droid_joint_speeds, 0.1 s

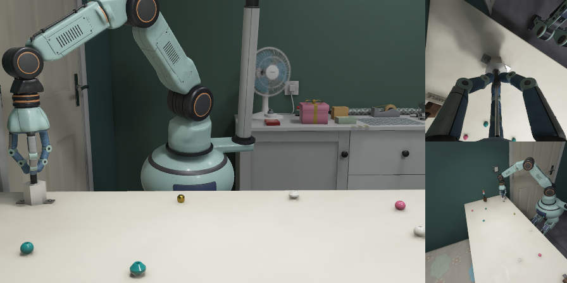R joints 55 29 86 10 60 -136, 306 -446 89, -1 0 -100, 24 97 0, 10, tips 0 -12 147, 12 7 147, -11 6 146. Torso joints 160. Base. Camera 1399 -231 349, -96 20 -19, 21 98 -1

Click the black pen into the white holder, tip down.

[0.00, -0.01, 0.00, 0.00, 0.02, 0.01, 0.92, 0.000, -0.022, 0.007, 0.022, 0.016, 0.006, -0.022, 0.011, 0.006, 0.002, 0.000, 0.000, 0.00]
